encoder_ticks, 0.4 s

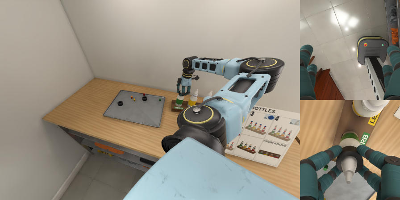R joints 63 117 -82 90 102 -74 -164, 234 -653 158, 0 0 -100, -73 69 0, 22, tips 19 -20 131, 19 18 131, -19 19 131, -19 -20 131. L joints 105 70 -94 103 -83 98 -57, 454 342 265, 0 0 -100, 0 -100 0, 112, tips 19 66 131, 19 -66 131, -19 -66 131, -19 66 131. Torso joints 781. Base. Head -54 44. Camera 99 -67 625, 42 -58 -70, -81 -58 0
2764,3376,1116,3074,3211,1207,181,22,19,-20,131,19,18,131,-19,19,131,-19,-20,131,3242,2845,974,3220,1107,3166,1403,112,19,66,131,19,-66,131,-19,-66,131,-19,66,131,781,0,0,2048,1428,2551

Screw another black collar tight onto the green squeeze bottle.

2762,3370,1108,3070,3212,1217,200,4,19,1,122,19,-14,115,-19,-12,115,-19,11,116,3242,2843,974,3219,1107,3166,1404,112,19,66,131,19,-66,131,-19,-66,131,-19,66,131,781,0,0,2048,1430,2551
